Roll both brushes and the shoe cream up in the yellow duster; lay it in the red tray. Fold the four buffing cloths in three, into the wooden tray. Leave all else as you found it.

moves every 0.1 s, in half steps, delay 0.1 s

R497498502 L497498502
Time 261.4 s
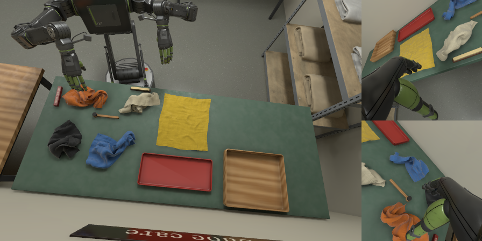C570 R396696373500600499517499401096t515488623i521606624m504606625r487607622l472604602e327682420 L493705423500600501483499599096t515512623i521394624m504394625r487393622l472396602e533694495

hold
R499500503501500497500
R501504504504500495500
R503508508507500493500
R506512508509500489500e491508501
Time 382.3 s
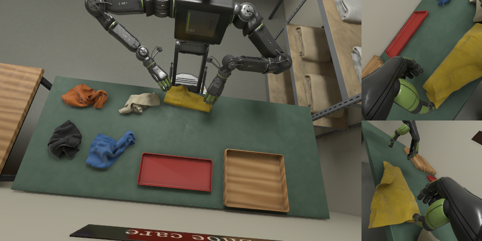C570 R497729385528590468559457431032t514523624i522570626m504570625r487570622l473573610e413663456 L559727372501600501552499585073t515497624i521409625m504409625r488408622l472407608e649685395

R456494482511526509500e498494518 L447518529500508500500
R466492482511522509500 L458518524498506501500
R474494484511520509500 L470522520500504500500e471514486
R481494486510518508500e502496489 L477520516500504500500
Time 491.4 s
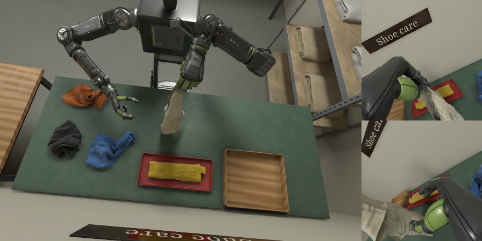C570 R461701336597513481481501402062t515508624i524585625m507586625r490541566l479539559e373689429 L512643331470591470510535593000t515459625i524454624m506450627r490457556l478458551e597643364

hold
hold
hold
hold
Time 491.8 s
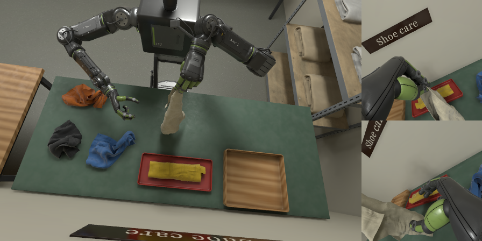C570 R461701336597513481481501402062t515508624i524585625m507586625r490541566l479539560e373689429 L512643331470591470510535593000t515459625i524454624m506450627r490457556l478458551e597643364

hold
hold
hold
hold
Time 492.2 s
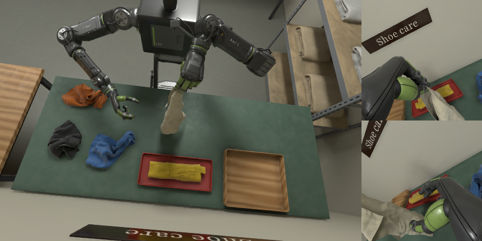C570 R461701336597513481481501402062t515508624i524585625m507586625r490541566l479539559e373689429 L512643331470591470510535593000t515459625i524454624m506450627r490457556l478458551e597643364

hold
hold
hold
hold
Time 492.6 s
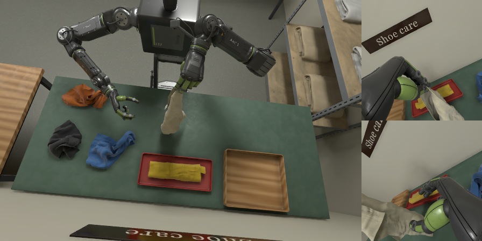C570 R461701336597513481481501402062t515508624i524585625m507586625r490541566l479539559e373689429 L512643331470591470510535593000t515459625i524454624m506450627r490457556l478458551e597643364

hold
hold
hold
R510492490500494500500t500505500i500495500m500495500
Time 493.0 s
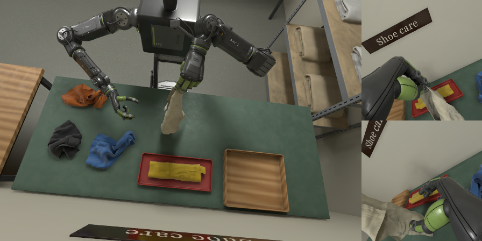C570 R461701336597513481481501402062t515508624i524585625m507586625r490541566l479539560e373689429 L512643331470591470510535593000t515459625i524454624m506450627r490457556l478458551e597643364

R517488479499488498500t500512500i500488500m500488500
R518484473499484498500e502452443
R523484474500482500500t500506500i500497500m499497500r500500499e507452439
R529482475499480498500t500499500i500499500m500499500r500499500e512452436 L502498503
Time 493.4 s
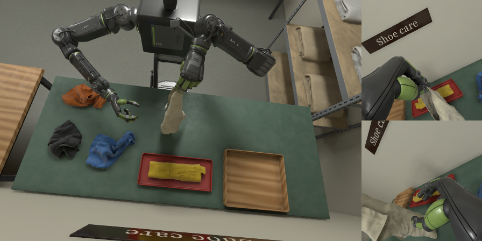C570 R465698331599512492492500400041t515519625i524575625m507575625r490541566l479539559e374679416 L512643331470591470510535593000t515459625i524454624m506450627r490457556l478458551e597643364

R532482473501478497500t500505499i500496500m500497500e520456430
R539482473501474497500t501518496i499489498m500490498r500500498l500500498 L502496503500500500500
R546482478501470497500t500505500i500498500m500498500r500501500l500499500 L502498503
R549482483499470498500t500497501l500500501
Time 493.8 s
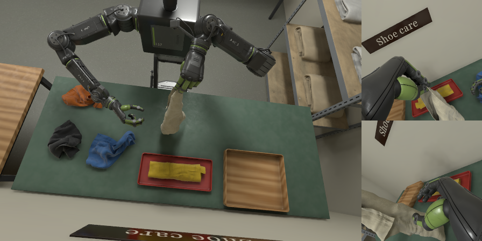C570 R473694326599509512512501401024t516530623i523568624m506569624r490540565l479539558e379670401 L512643331471591470510534593000t515459625i524454624m506450627r490457556l478458551e597643364

R551486489499470498500r500500501l500500501
R550490499499472496500
R548490506501474494500i500501500
R541492510502478496500
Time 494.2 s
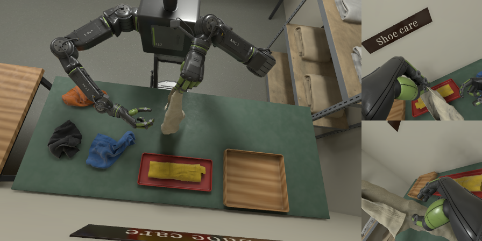C570 R484692325594506534534500406036t515521625i524572625m507573625r490540566l479539560e388667389 L512643331471591470510534593000t515459625i524454624m506450627r490457556l478458551e597642364

R535494512501484497500
R525496512501488497500
R517496510500492500500
hold
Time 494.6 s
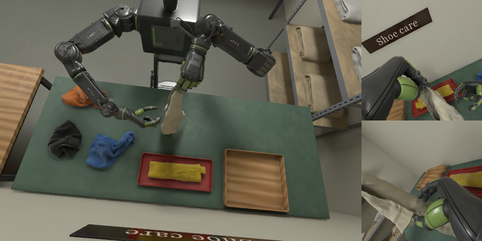C570 R489692328590505543543500410037t515521625i524573625m507573625r490540566l479539560e392667385 L512643331470591470510534593000t515459625i524454624m506450627r490457556l478458551e597642364

R502498503
hold
hold
hold
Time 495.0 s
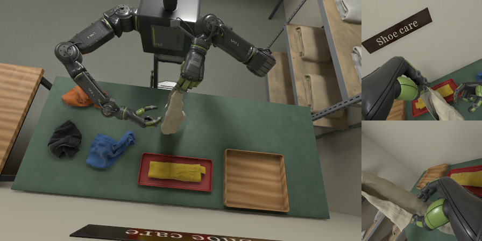C570 R490692328590505543543500410037t515521625i524573625m507573625r490540566l479539560e392667385 L512643331470591470510534593000t515459625i524454624m506450627r490457556l478458551e597642364

hold
R510498510
R521498520
R527498525
R530498530
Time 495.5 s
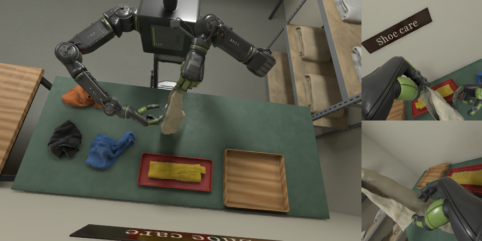C570 R493692331590505543543500410037t515521625i524573625m507573625r490540566l479539560e392667385 L512643331470591470510534593000t515459625i524454624m506450627r490457556l478458551e597642364

R529498528
R525498526
R520498522
R515498514
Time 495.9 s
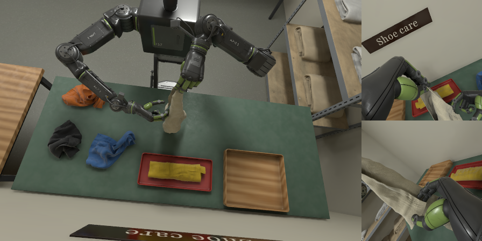C570 R499692337590505543543500410037t515521625i524573625m507573625r490540566l479539560e392669385 L512643331470591470510534593000t515459625i524454624m506450627r490457556l478458551e597642364

R508498509
hold
hold
hold
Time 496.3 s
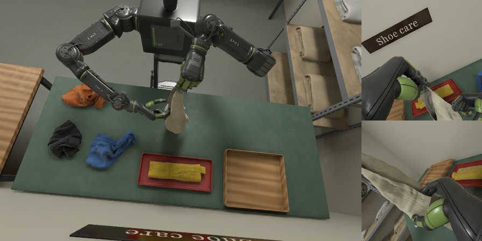C570 R500692337590505543543500410037t515521625i524573625m507573625r490540566l479539560e392669385 L512643331470591470510534593000t515459625i524454624m506450627r490457556l478458551e597643364

hold
hold
hold
R498498501
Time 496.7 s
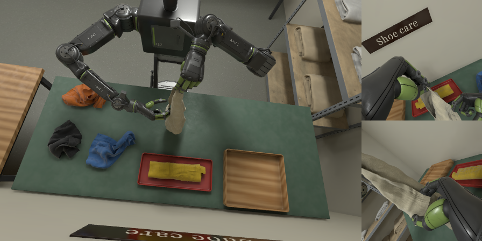C570 R500692337590505543543500410037t515521625i524573625m507573625r490540566l479539560e392669385 L512643331470591470510534593000t515459625i524454624m506450627r490457556l478458551e597643364

hold
hold
hold
hold
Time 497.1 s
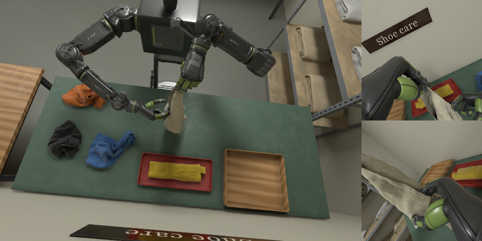C570 R500692337590505543543500410037t515521625i524573625m507573625r490540566l479539560e392669385 L512643331470591470510534593000t515459625i524454624m506450627r490457556l478458551e597642364

hold
Rt500506500i500495500m500496500
hold
Ri500495500m500496500
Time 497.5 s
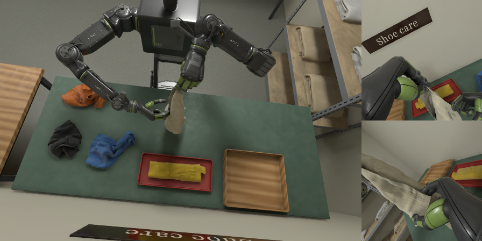C570 R500692337590505543543500410030t515525625i524570625m506570625r490540566l479539560e392669385 L512643331470591470510534593000t515459625i524454624m506450627r490457556l478458551e597642364

Rt500505500i500495500m500496500
Rt500505500i500495500m500496500
Ri500495500m500496500
Rt500504500i500495500m500496500
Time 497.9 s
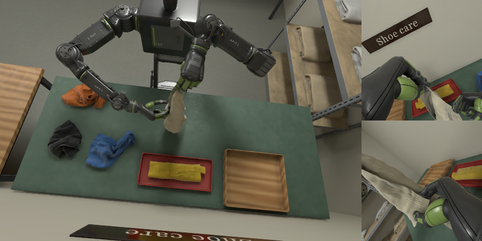C570 R500692337590505543543500410019t515530625i524564625m506565625r490540566l479539560e392669385 L512643331470591470510534593000t515459625i524454624m506450627r490457556l478458551e597642364

Rt500505500i500495500m500496500
Ri500495500m500496500
Rt499505500i500495500m500496500
Rt499505500i500495500m500496500
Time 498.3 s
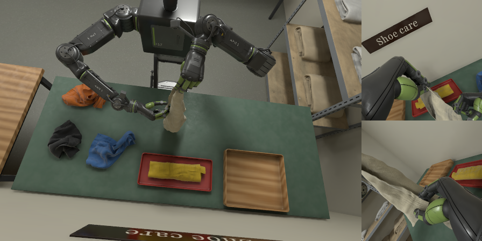C570 R500692337590505543543500410009t515535625i524558626m506561625r490540566l479539560e392669385 L512643331470591470510534593000t515459625i524454624m506450627r490457556l478458551e597643364

Rt500505500i500495500m500496500
Rt500505500i500494500m500495500
Rt500505500i500494500m500495500
Rt500506500i500494499m500495500
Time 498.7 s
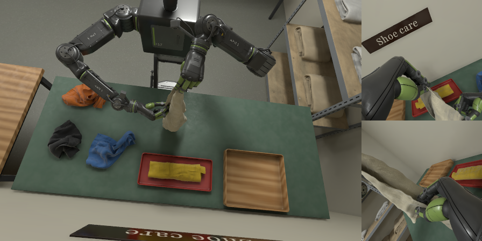C570 R500692337590505543543500410000t515540625i524553626m506555625r490540566l479539560e392669385 L512643331470591470510534593000t515459625i524454624m506450627r490457556l478458551e597643364

Rt500507499i499494498m500495500
Rt500506499m500495500
Rt501503498i499497499m500494499
Rt501505498m499498499
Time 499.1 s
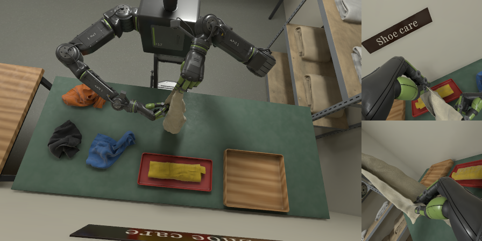C570 R500692337590505543543500410000t514539626i525551626m507552626r490540566l479539560e392669385 L512643331470591470510534593000t515459625i524454624m506450627r490457556l478458551e597643364

Rt502521492i497491496m499492495r500500499l500500499
Rt504536484i495484493m498486491r500500497l501500497
Rt506545475i493479489m498480487
Rr500500497
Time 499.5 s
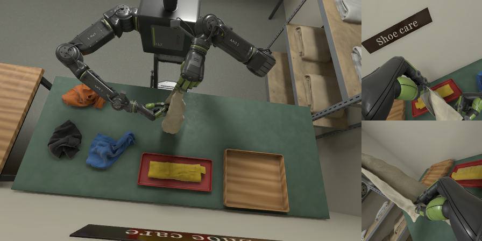C570 R500692337590505543543500410000t513541625i521551626m506552626r490540564l479539557e392669385 L512643331470591470510534593000t515459625i524454624m506450627r490457556l478458551e597643364

Ri496478489r500500497l501500497
hold
Ri494480490r500500497
Rr499500497l500500498
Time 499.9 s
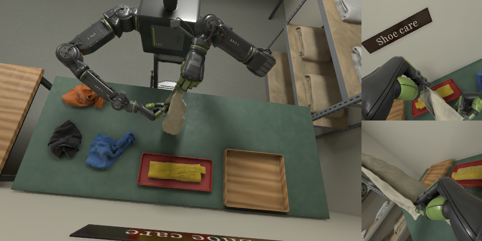C570 R500692337590505543543500410000t514542625i524549625m506552626r491540560l480539555e392669385 L512643331470591470510534593000t515459625i524454624m506450627r490457556l478458551e597643364

Rl500500498
Rr500501497l500501498
Rr500501498
Rl500501499
Rr499501499l500501499
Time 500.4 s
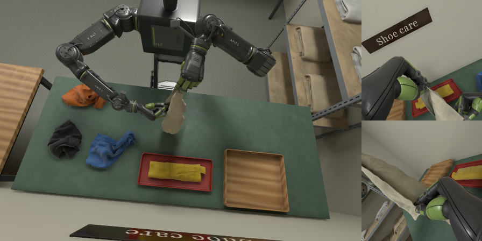C570 R500692337590505543543500410000t514542625i524549625m506552626r490541557l479541552e392669385 L512643331470591470510534593000t515459625i524454624m506450627r490457556l478458551e597643364

hold
R492492503498502504500r500502499l500501499 L504496502
R482484503495508511500 L507496500
R475476503490512517500 L509496499498500501500
R471472503488514521500 L512496499
